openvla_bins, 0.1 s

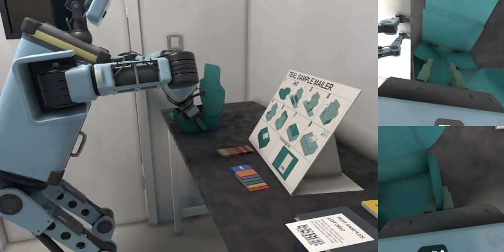R 61 6 1257, 56 73 39, 28 28 -92, 10. L -12 -99 1427, 10 99 9, 96 -12 27, 41. Base. Camera 1235, -5 -95 -30

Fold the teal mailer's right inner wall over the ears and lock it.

128 129 128 128 128 128 19 128 128 128 128 128 128 97 128 128 128
